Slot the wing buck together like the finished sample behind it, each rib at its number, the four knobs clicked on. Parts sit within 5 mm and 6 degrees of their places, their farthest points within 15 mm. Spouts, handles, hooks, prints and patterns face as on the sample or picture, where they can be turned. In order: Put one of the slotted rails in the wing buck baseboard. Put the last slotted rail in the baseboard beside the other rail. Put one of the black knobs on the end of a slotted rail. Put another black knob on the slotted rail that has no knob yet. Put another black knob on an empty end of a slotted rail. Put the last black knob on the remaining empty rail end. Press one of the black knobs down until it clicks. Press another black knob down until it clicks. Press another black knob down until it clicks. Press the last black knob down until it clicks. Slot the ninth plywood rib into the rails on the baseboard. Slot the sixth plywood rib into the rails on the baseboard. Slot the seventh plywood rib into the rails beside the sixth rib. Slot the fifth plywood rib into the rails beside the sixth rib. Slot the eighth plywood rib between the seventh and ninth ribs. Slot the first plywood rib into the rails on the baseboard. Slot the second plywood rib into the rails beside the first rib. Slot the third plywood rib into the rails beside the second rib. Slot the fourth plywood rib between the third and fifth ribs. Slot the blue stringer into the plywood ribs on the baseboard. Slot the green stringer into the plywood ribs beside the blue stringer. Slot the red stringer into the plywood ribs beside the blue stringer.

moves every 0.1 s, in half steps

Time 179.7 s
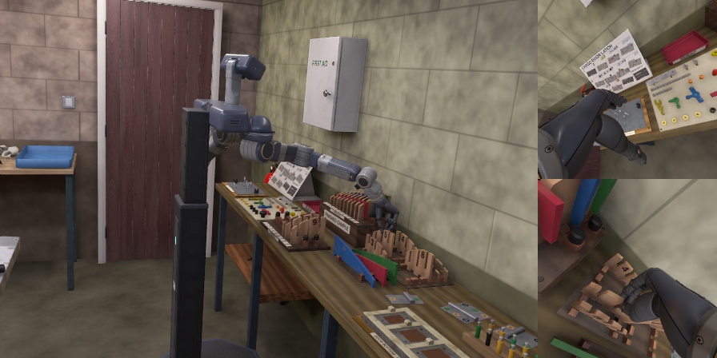C513 R627648719499598482594507533000t515540624i524555626m506555625r491540558l479541552e539585756 L460607903499600500417499444096t515512623i521394624m504394625r487393622l472396602e421615845

R486398505500494500500t501514495r499501499l500501499e492444514
R473404512500488500500e486448515
R452428524499476502500
R436456535499468502500r500501499l500500499
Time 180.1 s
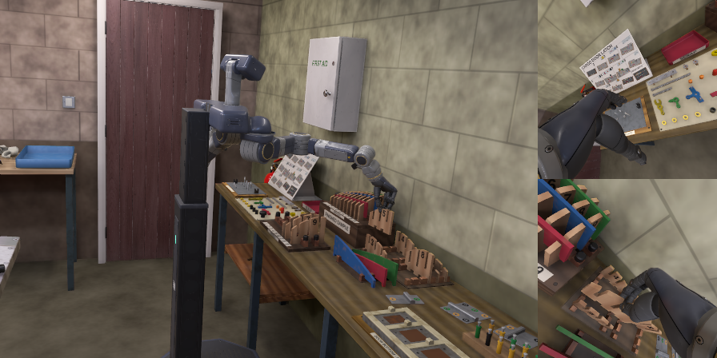C513 R621628723501598481590507543000t515540624i524555626m506555625r490541557l478542552e535574760 L460607903499600500417499444096t515512623i521394624m504394625r487393622l472396602e421615845

R430480540500464500500
R429494539502462501500e454484525
R429496539500462503500
R430498537500464503500
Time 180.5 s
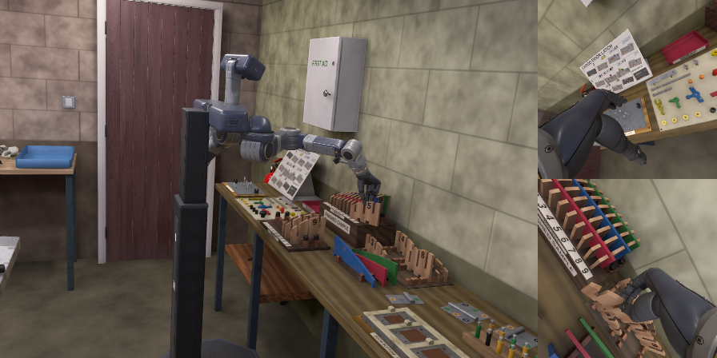C513 R606625732506598482575508566000t515540624i524555626m506555625r490542556l478542551e525570766 L460607903499600500417499444096t515512623i521394624m504394625r487393622l472396602e421615845

R430498537500464500500
R429496539500464500500e450492517
R427496538500464503500e452486514
R427496538500464503500
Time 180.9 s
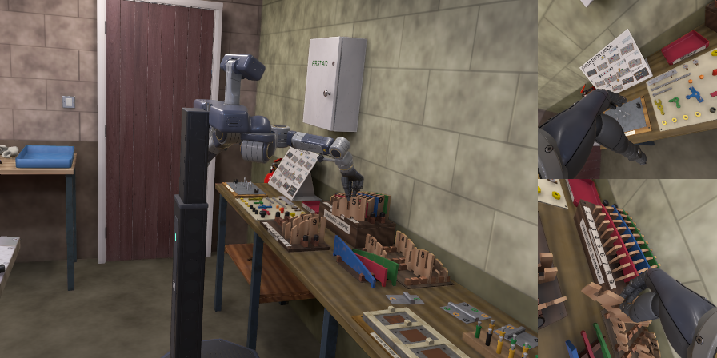C513 R591625741511598484554508584000t515540624i524555626m506555625r490542556l478542551e514569770 L460607903499600500417499444096t515512623i521394624m504394625r487393622l472396602e421615845

R430496537500464500500
R430496537500462500500
R429498539500462503500e447492508
R429496539500464503500
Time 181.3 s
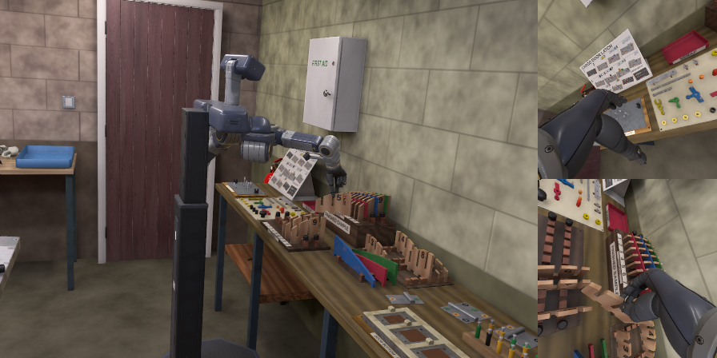C513 R575624751515598487528508596000t515540624i524555626m506555625r490542556l478542551e502568772 L460607903499600500417499444096t515512623i521394624m504394625r487393622l472396602e421615846

R430496537499464502500
R430496537500464500500
R430496537500464500500e441516499
R430496537499464502500e441510496
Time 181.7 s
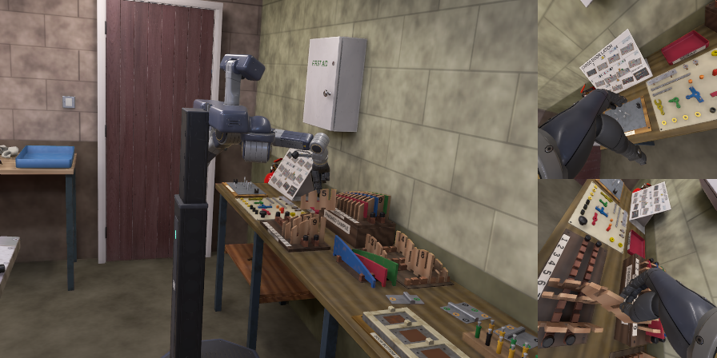C513 R560623760518598491500509600000t515540624i524555626m506555625r490542556l478542551e488570772 L460607903499600500417499444096t515512623i521394624m504394625r487393622l472396602e421615845

R431500536499464502500
R434504535502466501500
R442520531502470501500
R452538524500476500500
